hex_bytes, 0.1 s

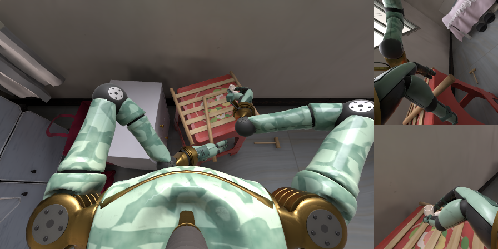R 174 465 344, -39 55 74, 87 -4 49, 6, tips 18 25 104, 13 50 104, 5 37 53. L 91 524 130, 31 90 31, -86 40 -30, 81, tips 12 11 103, 18 -89 104, 3 -90 105. Head 0 66. Camera 964, 0 92 40, 100 0 0

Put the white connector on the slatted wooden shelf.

800800800800800800FFF8008008008008008008008008008178067EC869864762000800800800800800800800800800800800
